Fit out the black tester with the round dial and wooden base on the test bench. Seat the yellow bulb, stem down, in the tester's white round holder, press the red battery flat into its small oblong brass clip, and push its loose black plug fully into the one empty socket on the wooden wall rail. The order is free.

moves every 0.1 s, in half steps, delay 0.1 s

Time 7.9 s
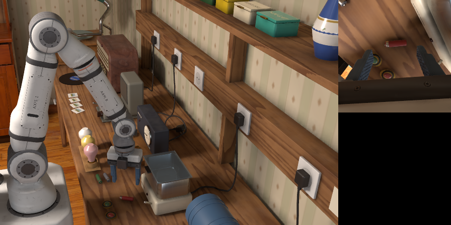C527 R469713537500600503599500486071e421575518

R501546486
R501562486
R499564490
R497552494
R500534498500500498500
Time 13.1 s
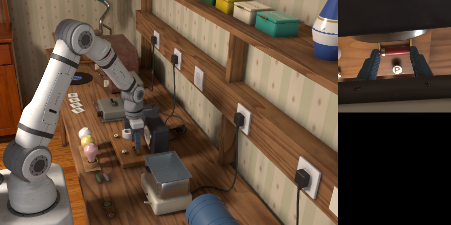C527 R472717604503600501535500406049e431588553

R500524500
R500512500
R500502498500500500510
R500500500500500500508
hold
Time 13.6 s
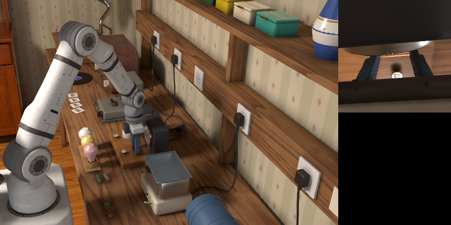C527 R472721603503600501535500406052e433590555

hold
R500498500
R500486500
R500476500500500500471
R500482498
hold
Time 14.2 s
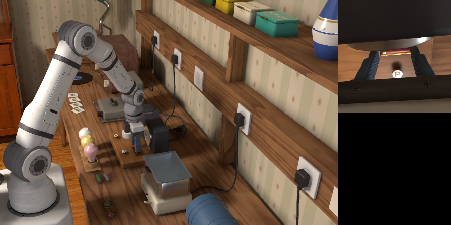C527 R472719604503600501535500406048e432589554

R500500500
hold
hold
hold
R500508500
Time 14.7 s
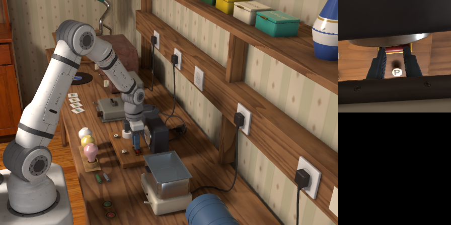C527 R472718603503600501535500406028e431589554

R500516500
R500520500
R500522500
R500526500
R500528500
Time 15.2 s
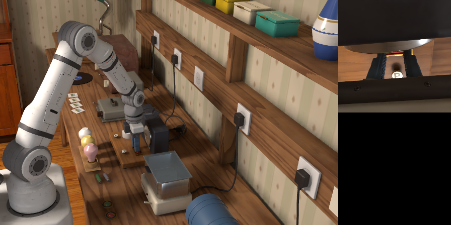C527 R472720604504600501535500406028e433590555

R500534500
R500536500
R500538500
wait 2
R496512498
R490482497
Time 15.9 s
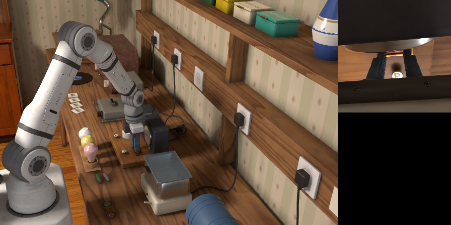C527 R472720604504600501535500406028e433591556

R481440494500498500500
R475402492502496498507
R461406492500484500500
R449428493498472500513
R441454496498464500500
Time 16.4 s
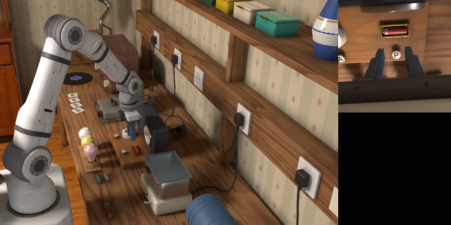C527 R466705602504600501540499408035e423583546

R441474496498462502507
R443490498498462502500
R445496498498462502507
R443500496498462502500
R445500498500462502507
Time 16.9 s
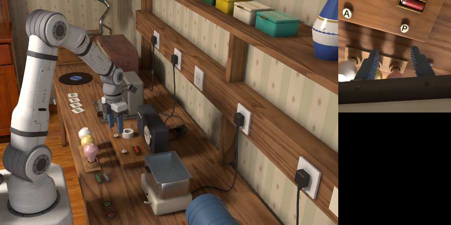C527 R451698601503600501568499427055e414578539

R445500498500462502500
R445498498498462500507
R443498496498462500500
R445500498498462502506
R447500497500464502500
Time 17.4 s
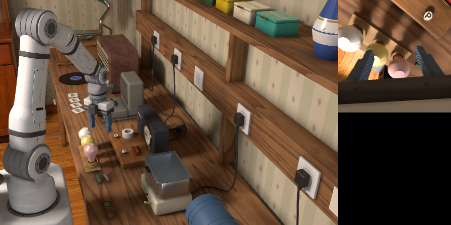C527 R434697600502600500591499459074e407576535

R449500497500466502503
R459498496498472502500
R474498499498480502500
R486500501
R496500500500498500500
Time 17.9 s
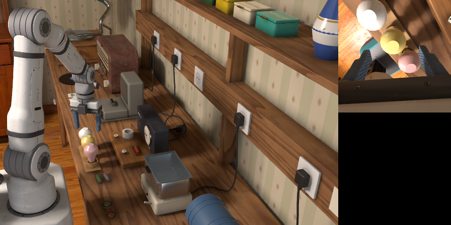C527 R424697600500600500599500483078e404575533

R500500500
hold
R500502500
R500518500
R500538500
R502556500
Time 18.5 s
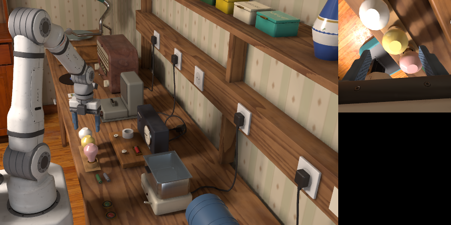C527 R424698600500600500599500483078e404575535

R502564500
R500564500502500500500
R500556500502500500494
R500542498
R500530500
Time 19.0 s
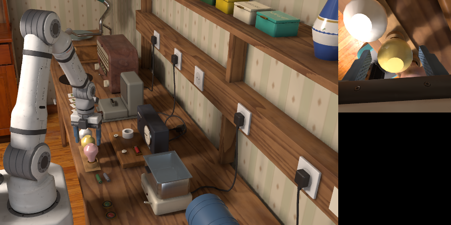C527 R424715600500600500599500483077e409580548

R500516500
hold
hold
R500498500500500500476
hold
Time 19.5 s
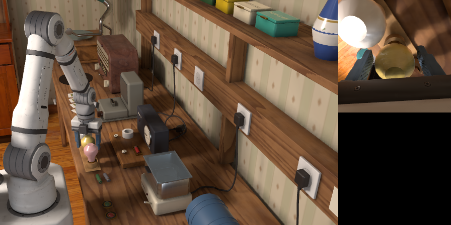C527 R424718600500600500599500483072e409581550

hold
hold
hold
hold
R500474500500500500494
R502446500
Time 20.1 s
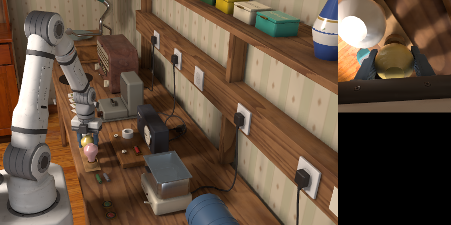C527 R424718600500600500599500483053e409581550

R515422505500502500500
R534418515500506500500
R562438532500514500500
R581464546498524500500
R580482556498532500500
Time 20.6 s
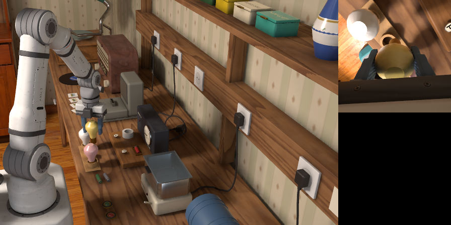C527 R434700604500600501597500476053e410578541

R564492558500536500500
R548496555502538500500
R540498554500538500500
R536500555500538500500
R534500553500536500500
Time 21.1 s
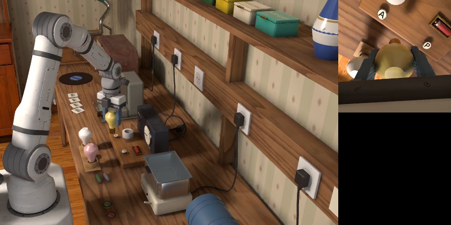C527 R448698618500600500585500448053e416583551

R538502554502536500500
R540504556502532500500
R539506548500522500500
R532508537
R518504520
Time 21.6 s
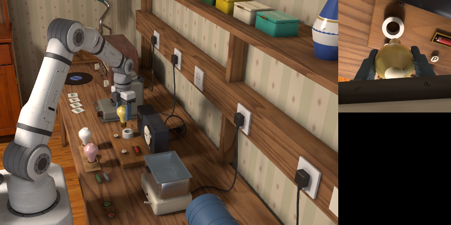C527 R458699632499600500566500425053e423590561

hold
hold
R500500498
R500504500
R502518502500502500500
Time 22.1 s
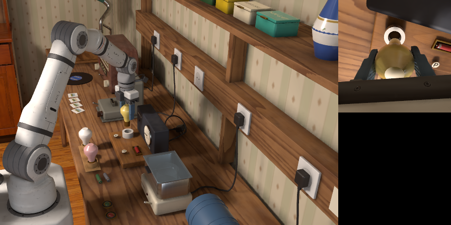C527 R460700635500600500566500425053e424592564

R502532504
R502540504500500500500
R500538502
R500536500
R500530500
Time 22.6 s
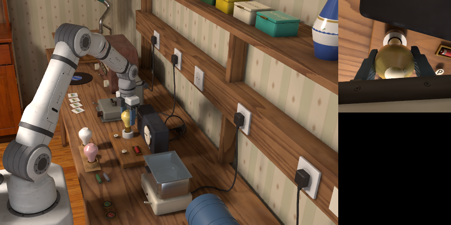C527 R461708636500600500565500424053e426595567

R500524500
R500516500
R500508500
hold
hold
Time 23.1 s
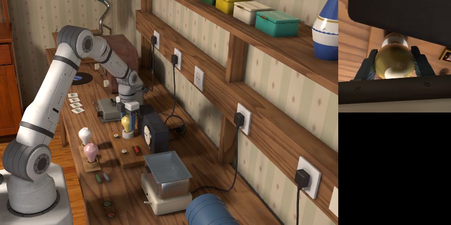C527 R461713636500600500565500424053e427597569

R500500500
hold
hold
hold
R500500500500500500519
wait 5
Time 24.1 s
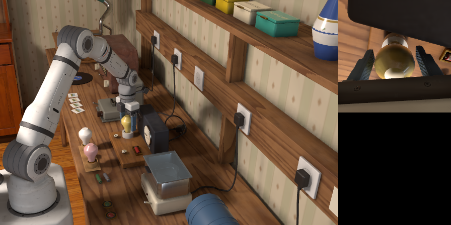C527 R461713636500600500565500424072e427597569

R500490500
R500468500
R502440500
R504412502500504498500
R515406509502512496500
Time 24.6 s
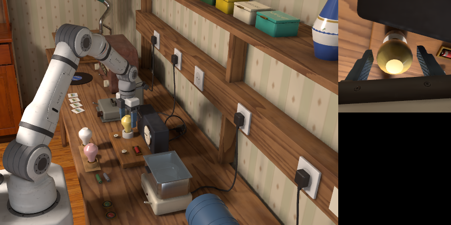C527 R461707636500600500565500424072e426595567

R532424519501522492500
R547450527501532488500
R552466533501536488500
R551474531503536488500
R553480531503536486500
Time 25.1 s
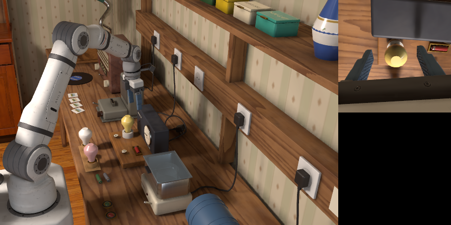C527 R470689641508600500547496412072e425593564

R553484531503536486500
R551490531503536486500
R551498529503536486497
R553504529503536486500
R553510531503536486500
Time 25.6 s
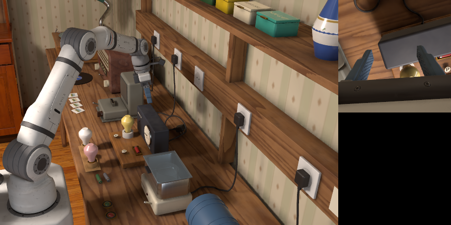C527 R484685649520598497514494401072e430600572

R551516531503536486497
R551524531503536486494
R551528529503536486500
R553534527503534486500
R555546525503532486500
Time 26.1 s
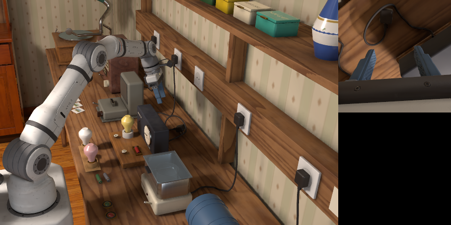C527 R499691658532594490477497403063e438619585

R550554517501528490500
R537552508501518494500
R524538500502506496497
R510518499
R502504500500500500500
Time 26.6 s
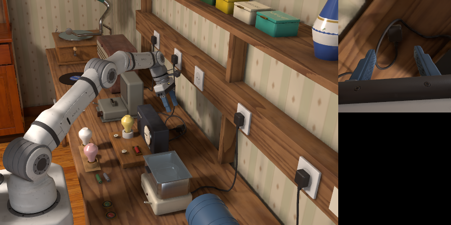C527 R509703661536592485460500408063e443632590

hold
hold
R500500498
hold
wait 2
R498522498500498500484
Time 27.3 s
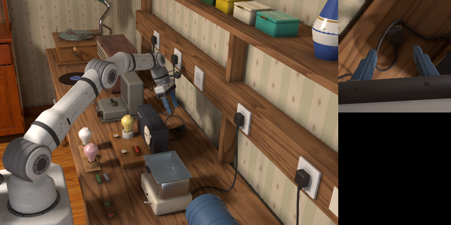C527 R510703661536592485460500408060e443633590

R498548496
R502562496500498502500
R508562495500498502500
R515560492500498500500
R519554492498498498500
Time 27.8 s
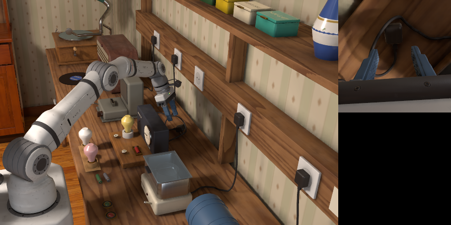C527 R510715660535592485462500408049e444636591

R523542492497500494500
R527532491497500490500
R527522491497500490500
R523514492497500490500
R515506492
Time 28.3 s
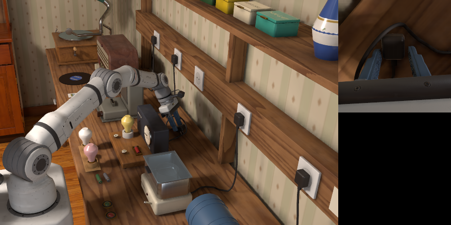C527 R517726657541589483462500407044e447643592

hold
hold
R498498500500500500460
R498498500500500500460
R500500500500500500460
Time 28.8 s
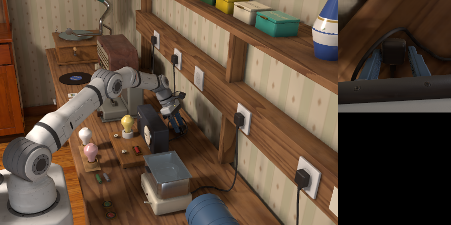C527 R518727657543589483462500407044e447643592

R500500500500500500460
hold
hold
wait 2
R490476503
R479450508
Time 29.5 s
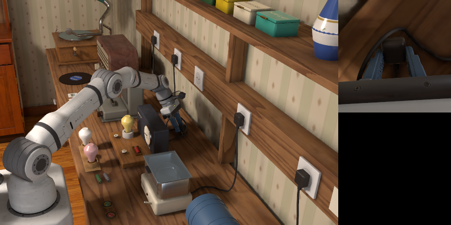C527 R518725657543589482462500407035e447642592

R469420511
R465406510500498496500
R474398497499492486500
R488400481500488478500
R503412470499484472500
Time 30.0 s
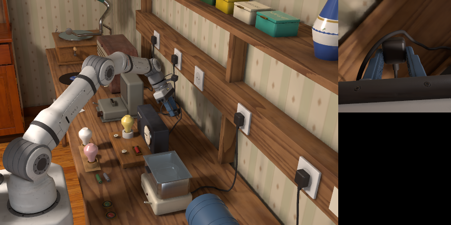C527 R511704658549586484466502406035e441629589

R512428465499480468500
R518436464499480466500
R518438464500480464500
R517440468500480464500
R515442472498480464500
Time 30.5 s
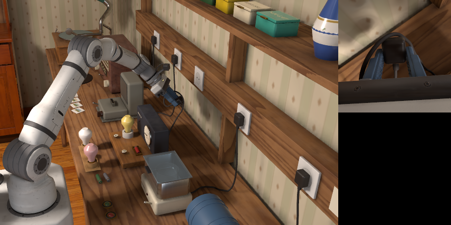C527 R514687648573568494484509402035e433608578

R513444475498480464500
R512446477500478462500
R510448479500480462500
R508448481500480464500
R508450483500480464500
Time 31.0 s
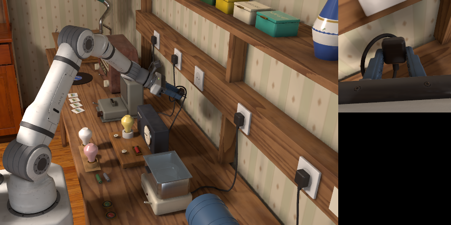C527 R516675642589544509505510401035e428597568

R508448483500480462500
R507450485500480460500
R503450488500480462500
R503454490500482464500
R501464490499484468500
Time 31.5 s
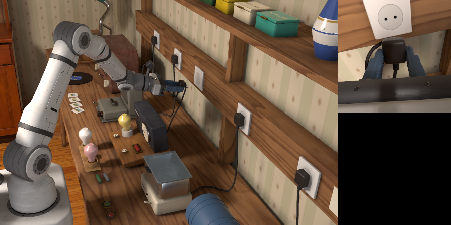C527 R517664638595516526525506403035e426592562

R501470492499486474500
R499472494502490480500
R500480496501494486500
hold
hold
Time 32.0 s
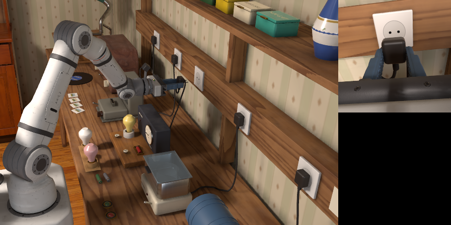C527 R516660636594502535535501406035e427591560

hold
hold
hold
hold
hold
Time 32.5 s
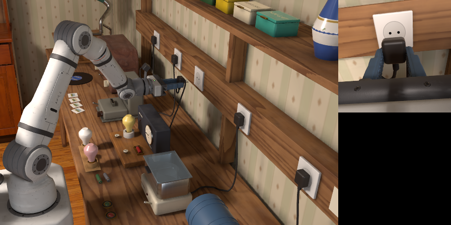C527 R516660636594501535535501406035e427591560

hold
hold
hold
hold
hold
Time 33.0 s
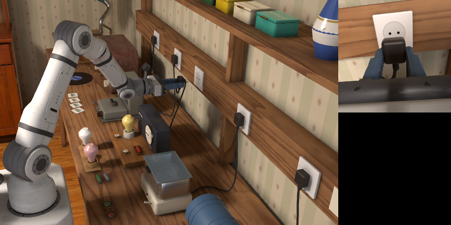C527 R516659636594501535535501406035e428591560

hold
hold
hold
hold
hold
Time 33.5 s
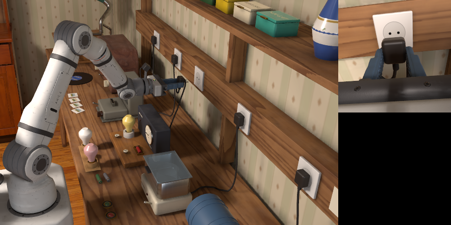C527 R516659636594501535535501406035e428591560

R500494500500500498500
R498492498501500506500
R494492497499500514500
R489492493498500524500
R485492493497502530500
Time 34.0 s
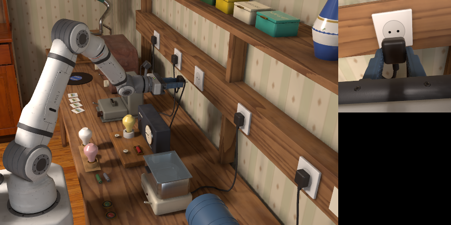C527 R515659636593509535535503406035e426589558

R483492494497502534500
R483490496497500534500
R485490493497500534500
R485490493499500534500
R487490495499502530500
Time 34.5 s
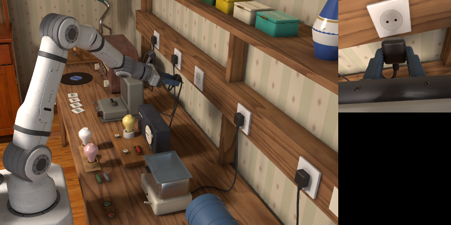C527 R511657634584542533530513406035e420582547

R490488497499502526500
R490488497498500524500
R490488497498500524500
R492490497498500524500
R492490497498500522500
